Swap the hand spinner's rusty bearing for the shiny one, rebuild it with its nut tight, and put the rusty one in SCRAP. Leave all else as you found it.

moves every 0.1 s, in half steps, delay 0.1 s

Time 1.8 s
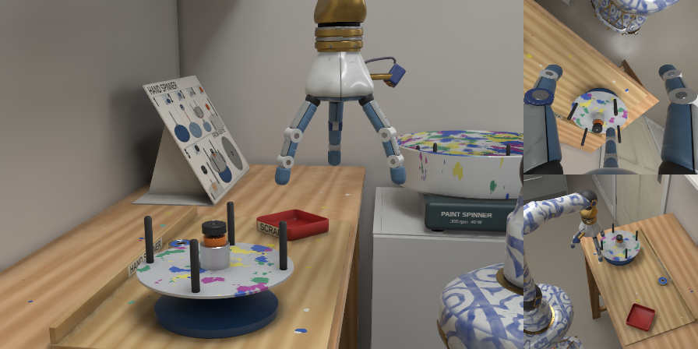C511 R524539456500600501495501400142t500418647i571541647m429541647e601461475

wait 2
R500502500e498490499
Re496478498
Re493470497
Re493468495
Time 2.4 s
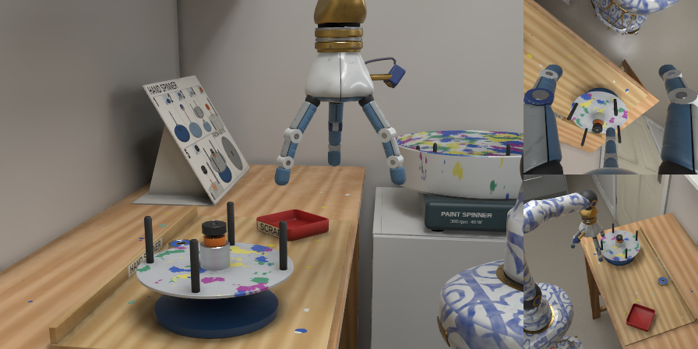C511 R523539456500600501495501400142t500418647i571541647m429541647e601459475

Re493466495
Re493468497
R500498500e493472497
Re496480498
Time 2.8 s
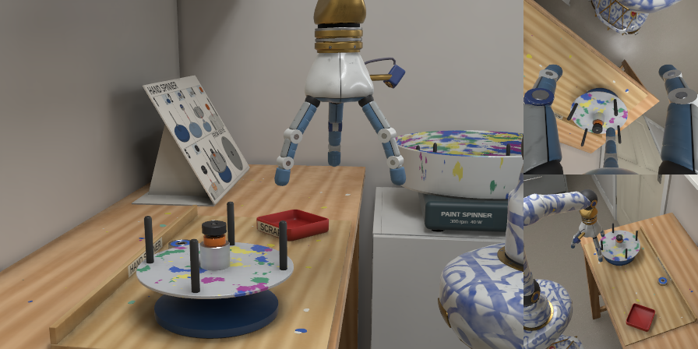C511 R523539456500600501495501400142t500418647i571541647m429541647e599452474

R500498500
hold
hold
R486494496500544500500t500505500i495497500m505497500
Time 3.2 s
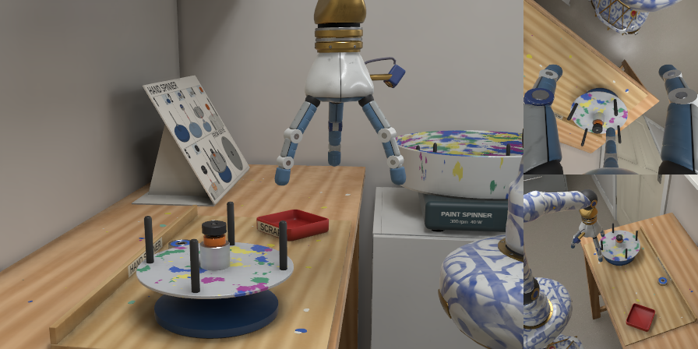C511 R523539456500600501495501400142t500418647i571541647m429541647e598449474

R473490493500586500500t500511500i491495500m509495500
R468490493500600500500t500512500i490494500m510494500
R468490493500602500500t500510500i491495500m509495500
R468490493500602500500t500507500i491495500m509495500
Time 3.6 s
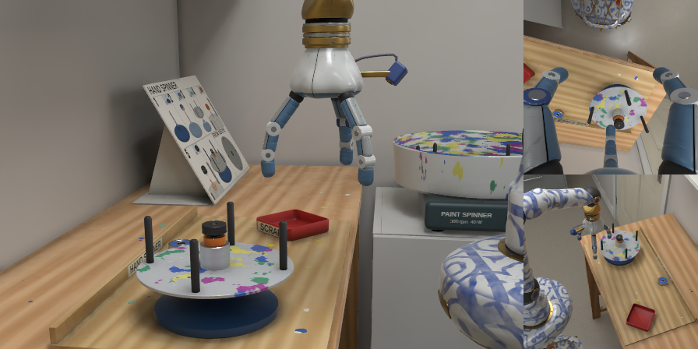C511 R519537455500600501446501416128t500428647i562536647m438536647e594450471

R466492492500602500500t500505500i491495500m509495500
R466492492499604502500t500505500i491495500m509495500
R466490492499604502500t500506500i491495500m509495500
R468490493500602500500t500507500i491494500m509494500
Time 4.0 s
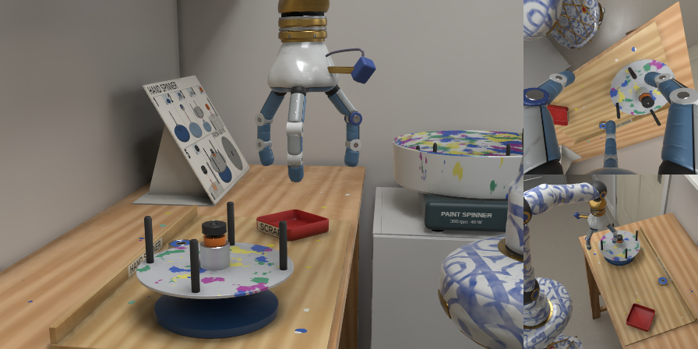C511 R511535453500600501402500479107t500436647i552530647m448530647e588451468

R468492493500602500500t500508500i491494500m509494500
R466494492501602503500t500508500i490494500m510494500
R466494492501602503500t500508500i490494500m510494500
R467496491499602502500t500508500i490494500m510494500
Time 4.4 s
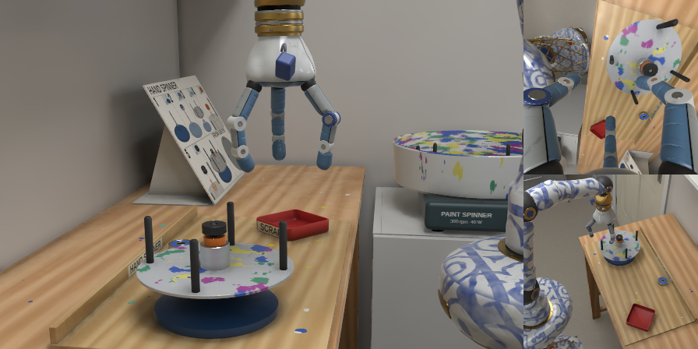C511 R504533452500600501416500555085t500445647i542524647m458524647e582453464

R466496492499602502500t500508500i489494500m511494500
R468496493500602500500t500510500i495497500m505497500
R466498492500602500500t500512500i495497500m505497500
R466502492499602502500t500512500i496498500m504498500
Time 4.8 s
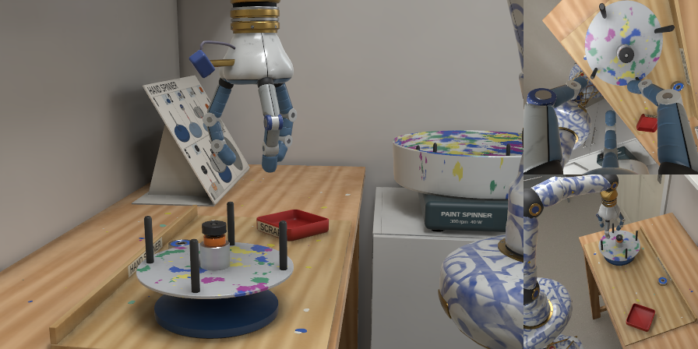C511 R497532450500600501480499598061t500455647i531517647m470517647e576456459

R466504492499604502500t500504499i493496498m507496498
R468506493500604500500t500517494i476487489m524487489
R468510493500604500500t500504500i499500500m501500500
R471516492501602503500t500512497i489494496m511494496
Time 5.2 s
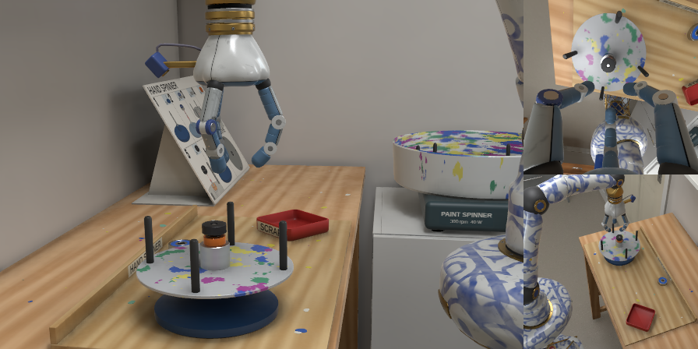C511 R489533448500600500555499583040t500467646i522513645m478513645e569460453

R476522494501598503500t500496503i512507505m488507505
R484526498500582500500
R490526498500560500500
R496518500499534502500
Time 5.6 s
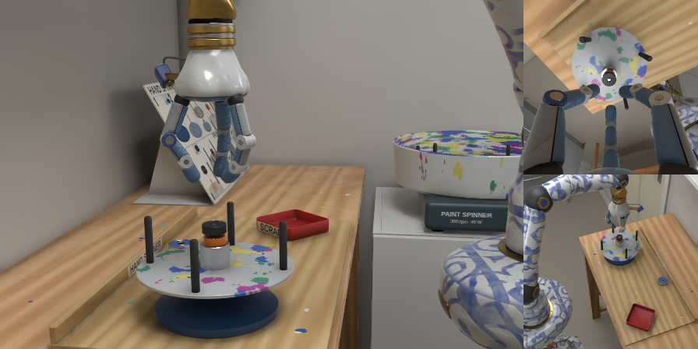C511 R484538447500600501597500526037t500471646i522513646m478513646e565465448

R500508500t500499500
R500504500
hold
hold
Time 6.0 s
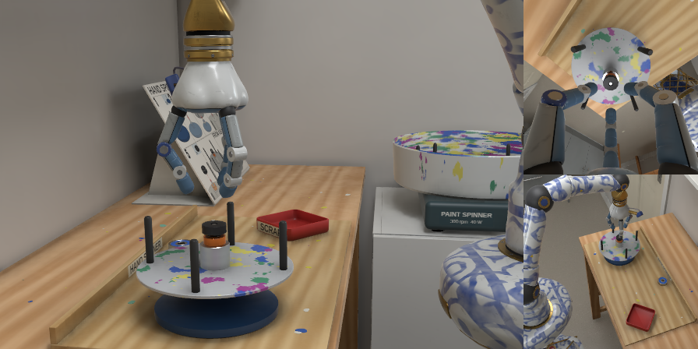C511 R483541447499600500599501511045t500469647i526515647m474516647e564466446

hold
R500518500500502500500
R500538500499502497500
R500550500499502497500
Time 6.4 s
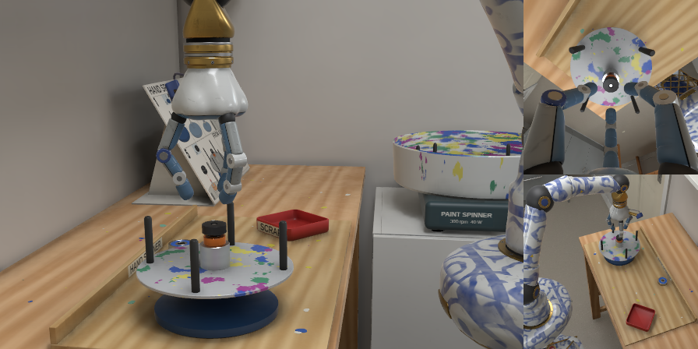C511 R483544447500600500599500510045t500469647i527515647m474516647e564466446

R500554500500504500500
R502542501
R502526501
hold
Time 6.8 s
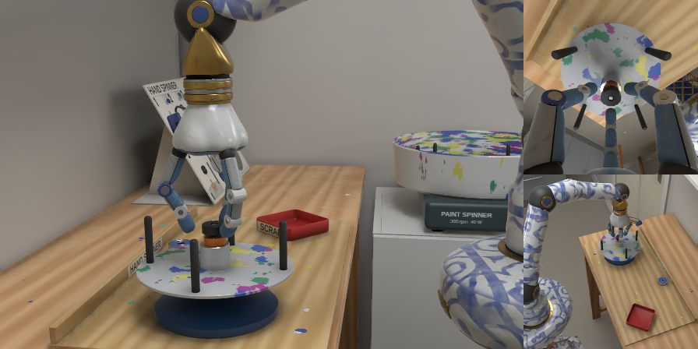C511 R483554447500600500600500509045t500469647i527515647m474516647e561468444

R500504500
R500500500
hold
hold
hold
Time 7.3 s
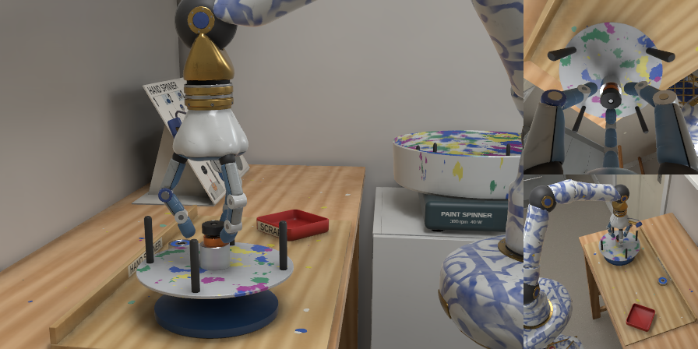C511 R483555447500600500600500509045t500469647i527515647m474516647e561469444

Rt500506500i495497500m504497500
Rt500510500i491495500
Rt500505500i495497500m504497500
Rt500505500i495497500m505497500
Rt500503500m505498500
